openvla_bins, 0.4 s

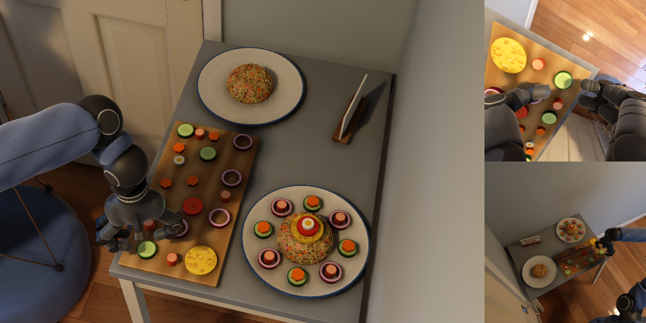R -206 162 1272, -2 59 81, -98 13 -12, 46, tips 0 -35 159, 15 33 160, -15 33 160. Base. Camera 1181, 2 -60 -80

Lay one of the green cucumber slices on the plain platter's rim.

128 129 129 128 128 128 78 128 128 128 128 128 128 128 128 128 128 128 128
